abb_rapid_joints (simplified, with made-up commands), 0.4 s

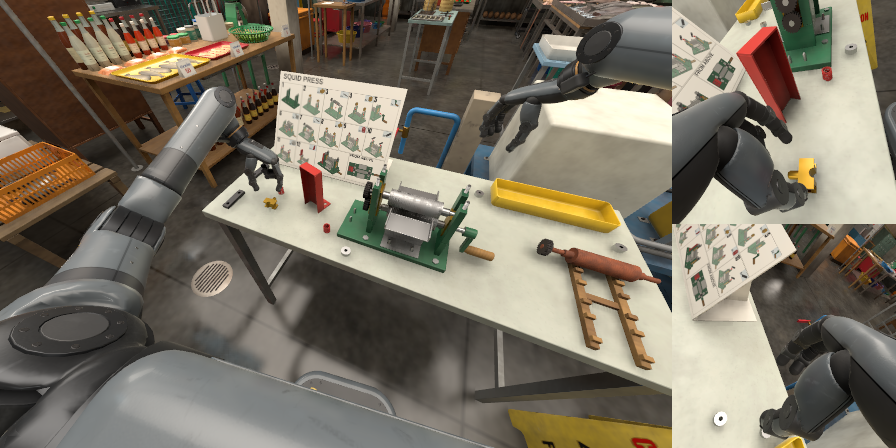R joints 109 71 -102 85 119 -48 -5, 691 -228 1039, 1 0 -100, 82 57 1, 52, tips 17 12 123, 27 81 125, 6 81 125, -16 81 121. L joints 39 53 -12 75 94 -101 -45, 572 344 871, -28 -5 -96, -36 93 6, 30, tips 17 -15 123, 26 -78 125, 6 -44 75, -13 -40 66. Torso joints 560. Base. Head 14 50. Camera 125 19 1311, 62 16 -77, 25 -97 0
T_ROB_R: MoveAbsJ [109.3,70.5,-102.0,85.2,118.7,-48.4,-5.1], v10, fine, tool0;
T_ROB_R: g_MoveTo 52.4;
T_ROB_R: Set_thumb [16.6,12.3,123.3];
T_ROB_R: Set_index [26.7,81.1,124.9];
T_ROB_R: Set_middle [5.6,81.1,124.8];
T_ROB_R: Set_ring [-15.6,80.8,120.5];
T_ROB_L: MoveAbsJ [39.4,53.0,-12.3,75.4,93.5,-101.4,-45.4], v10, fine, tool0;
T_ROB_L: g_MoveTo 29.8;
T_ROB_L: Set_thumb [17.1,-14.9,123.4];
T_ROB_L: Set_index [26.4,-78.5,124.9];
T_ROB_L: Set_middle [5.6,-43.8,74.7];
T_ROB_L: Set_ring [-13.1,-40.3,66.1];
Set_torso [560.4];
Set_base [0.0,0.0,0.0];
Set_head [14.3,50.2];

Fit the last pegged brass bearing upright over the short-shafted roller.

T_ROB_R: MoveAbsJ [109.2,70.6,-102.0,85.3,118.7,-48.3,-5.0], v10, fine, tool0;
T_ROB_R: g_MoveTo 52.7;
T_ROB_R: Set_thumb [16.6,11.9,123.2];
T_ROB_R: Set_index [26.9,81.3,124.7];
T_ROB_R: Set_middle [5.6,81.1,124.9];
T_ROB_L: MoveAbsJ [52.1,49.6,-23.9,58.6,95.8,-108.5,-59.5], v200, fine, tool0;
T_ROB_L: g_MoveTo 31.4;
T_ROB_L: Set_thumb [17.1,-13.9,123.4];
T_ROB_L: Set_index [26.5,-78.7,125.1];
T_ROB_L: Set_middle [5.6,-43.8,75.3];
Set_torso [561.6];
